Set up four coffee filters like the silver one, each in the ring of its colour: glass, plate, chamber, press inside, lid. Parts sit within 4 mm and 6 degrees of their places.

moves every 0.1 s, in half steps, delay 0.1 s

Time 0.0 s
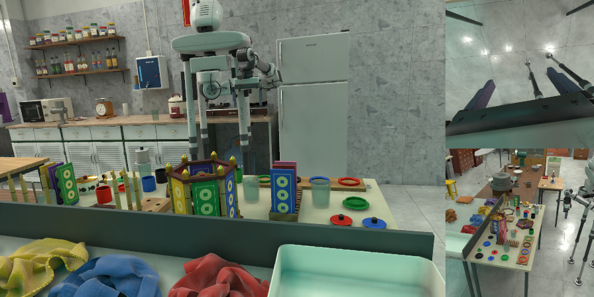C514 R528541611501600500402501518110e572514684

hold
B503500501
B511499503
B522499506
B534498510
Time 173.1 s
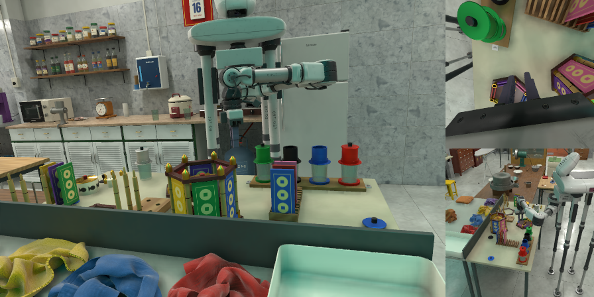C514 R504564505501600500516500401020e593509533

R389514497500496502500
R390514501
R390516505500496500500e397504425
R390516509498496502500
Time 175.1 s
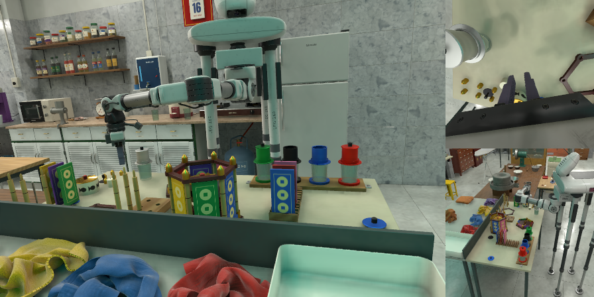C514 R393580538500600500529500404020e480514505

R415520567500496502500
R418522571498496502500
R420526573498496502500
R424530571500496502500
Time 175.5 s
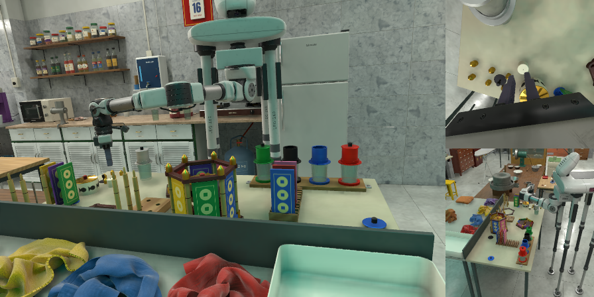C514 R372585555500600499533500406020e456518521

R431534566
R450536548500498500500
R469532531
R487520513
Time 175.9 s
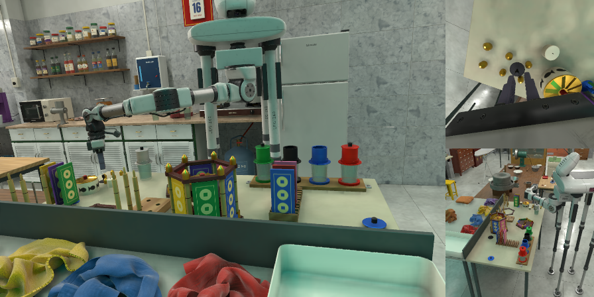C514 R362591566500600500535500406020e447522532

R496508504500500502500
R500500498
hold
hold
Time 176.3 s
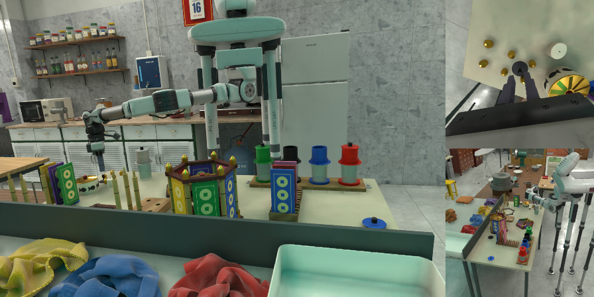C514 R361593567500600500535500406020e445523534

hold
R500494500500494500500
R500492500500488500500
R500504500500488500500
R500516500500490500500
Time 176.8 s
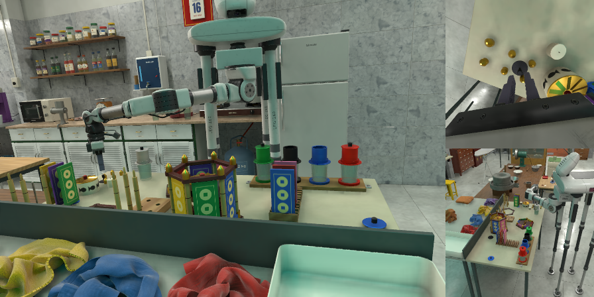C514 R361592567499600500540500408020e445523534

R500516500
hold
hold
hold
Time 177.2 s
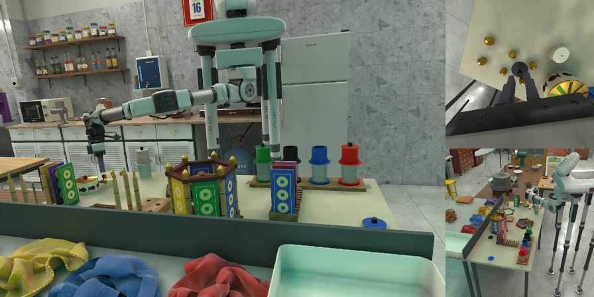C514 R361595567499600500543500410020e445524535

R498514500
R498526498500498500488
R498530500
R500524500
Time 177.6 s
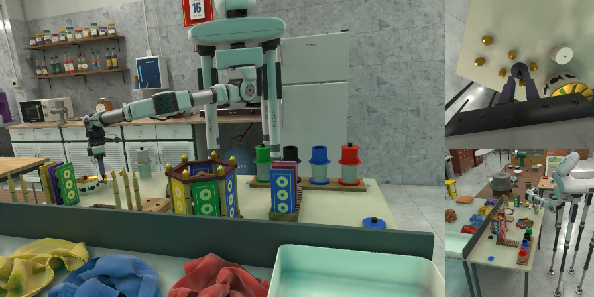C514 R361598566499600500543500410020e445526535

R500514500
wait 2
R500504500500500500497
R500504500500500500497
R500504500500500500497
R500504498500500500497
R500504498500500500497
R502504502500500500497
R504502506500500500497
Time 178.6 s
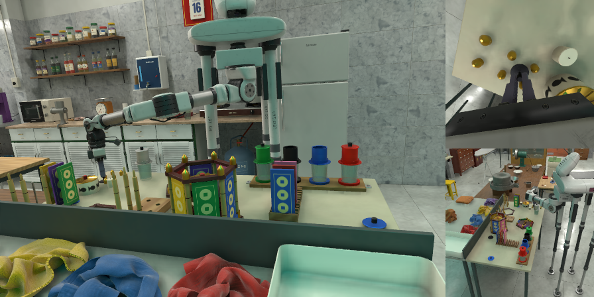C514 R361600567499600500543500410011e445527536

R507502507500500500504
hold
R502492502
R500474500
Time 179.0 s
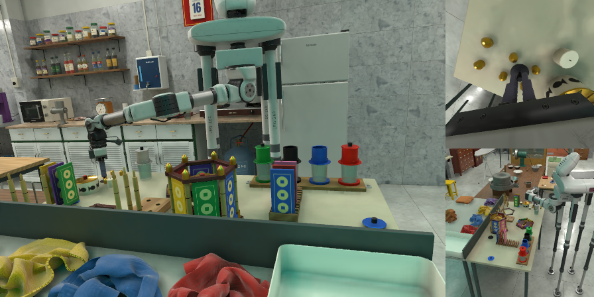C514 R361600567499600500543500410011e445527535

R505452494
R517440483
R533436465
R550436450
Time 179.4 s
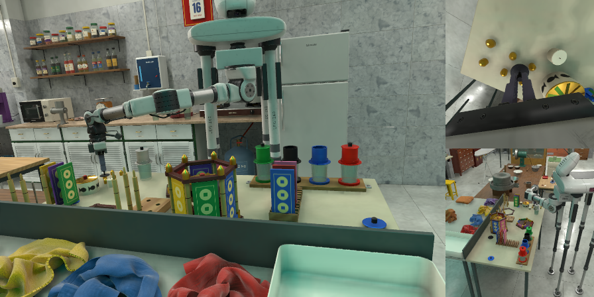C514 R363592566499600500543500410011e447522532

R565442436
R572452432
R578464429
R582472429e581484439
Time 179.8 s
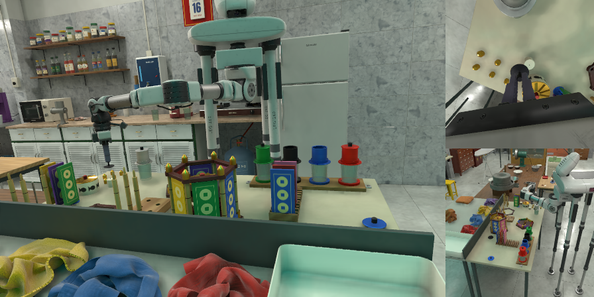C514 R376579553499600500543500410011e460515518

R584476431e587490442
R587480434
R589482436
R591484438
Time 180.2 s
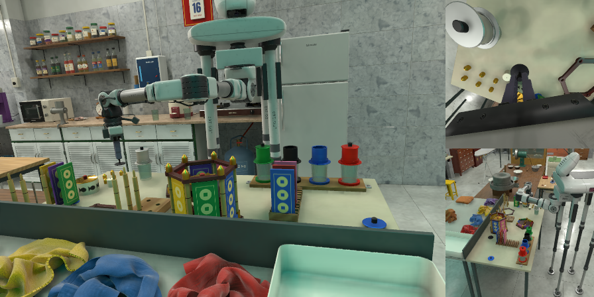C514 R393574539499600500543500410011e478512506

R593488440
R596490444
R598490447
R600488451
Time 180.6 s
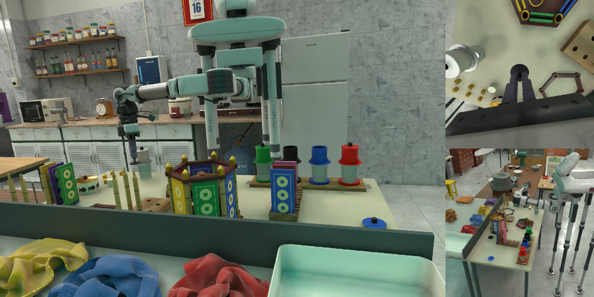C514 R416571524499600499543500410011e506508497

R602488453
R603488457
R603490463e609500507
R606490467e610502515
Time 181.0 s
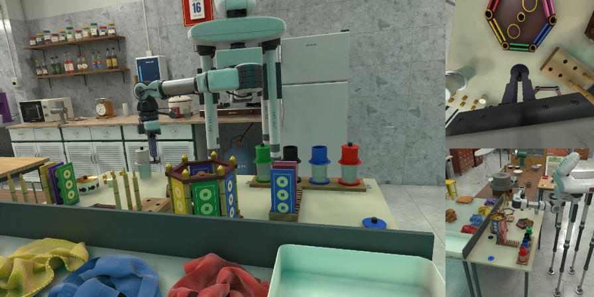C514 R435569516499600499543500410011e524507496

R606490469e612500522
R608488473e609500531
R609488479
R609488483
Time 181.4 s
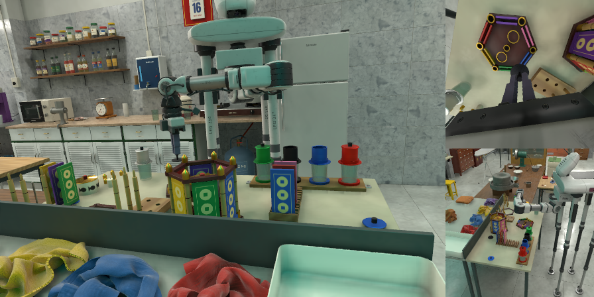C514 R457567509499600499543500410011e548507501

R609488487
R610490491
R610490495
R612490496
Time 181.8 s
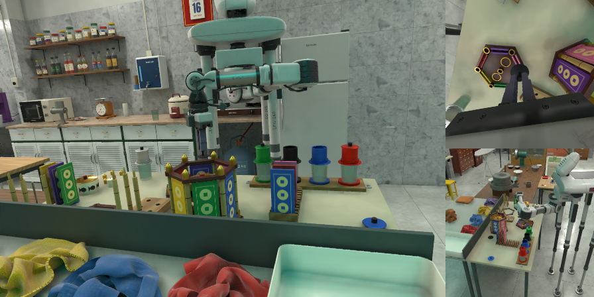C514 R481564506499600499543500410011e572507513

R612488500500500498500
R611488505e584514595
R609488511
R609490513
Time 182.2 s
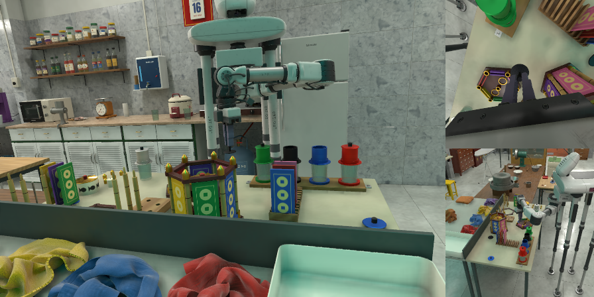C514 R508562506500600499543499410011e596510537

R610490517
R610490519
R608490523
R609492525e529498622
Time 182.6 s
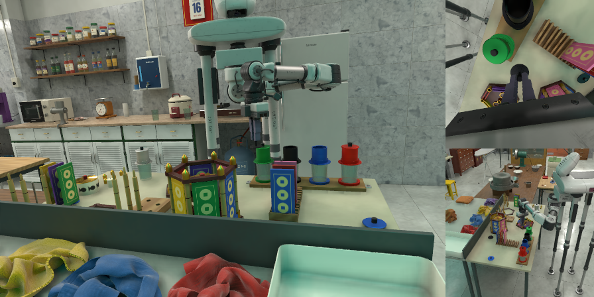C514 R528560509500600499543499410011e605513556

R603496527e518486621
R597500528e509494610
R576508522
R547518514
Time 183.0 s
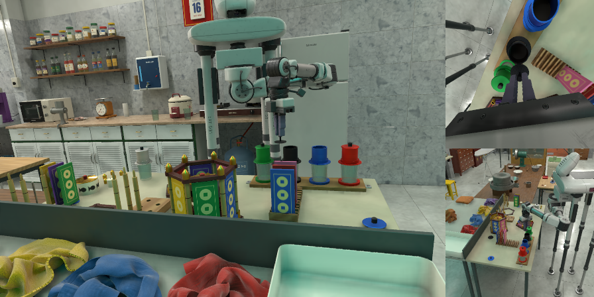C514 R552559515500600500543499410011e610513586

R523520508
R508510503
hold
hold
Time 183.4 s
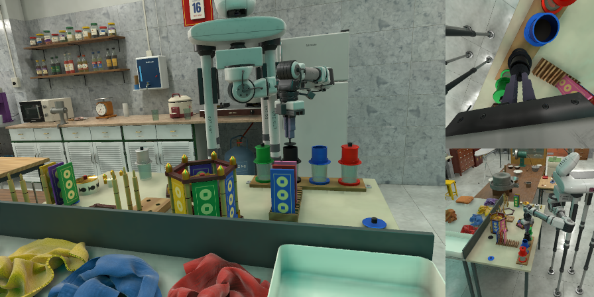C514 R557562516501600500543499410011e610515589

R500516498
R500532498
R500540500
R500540500
